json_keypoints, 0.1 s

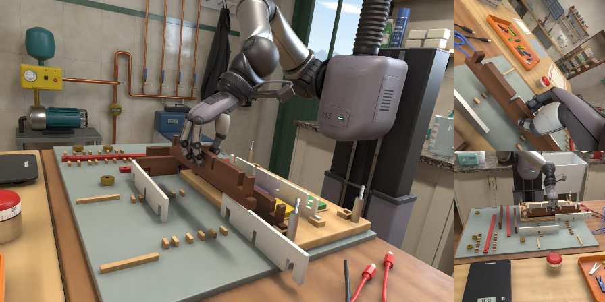R 548 78 115, 0 0 -100, 100 0 0, 10, tips 13 30 104, 18 49 105, 4 55 105, -10 49 102. Base. Camera 802 508 261, -55 -80 -25, -83 54 12
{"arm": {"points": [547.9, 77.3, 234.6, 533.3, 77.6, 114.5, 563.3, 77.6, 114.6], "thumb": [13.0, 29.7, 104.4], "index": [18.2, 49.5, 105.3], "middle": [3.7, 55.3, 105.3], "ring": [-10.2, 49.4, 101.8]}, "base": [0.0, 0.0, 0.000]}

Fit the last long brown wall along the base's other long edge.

{"arm": {"points": [504.4, 77.4, 257.9, 494.6, 77.4, 137.8, 514.6, 77.4, 137.9], "thumb": [13.8, 43.5, 99.6], "index": [17.5, 40.4, 101.9], "middle": [3.7, 55.2, 105.3], "ring": [-9.8, 46.5, 100.1]}, "base": [0.0, -0.1, 0.000]}
